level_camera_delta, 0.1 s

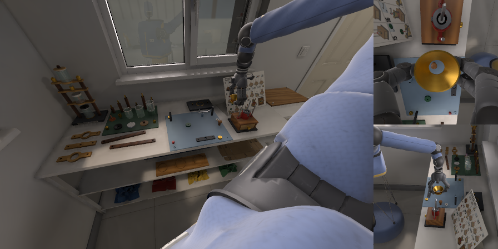R 309 417 704, 5 100 1, 14 0 -99, 48, tips 0 -34 163, 15 38 177, -15 34 161. Base. Camera 629, 0 66 75, 100 0 0

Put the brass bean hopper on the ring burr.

R552480504500498498485t500504499i500500500m500493498 B500500500
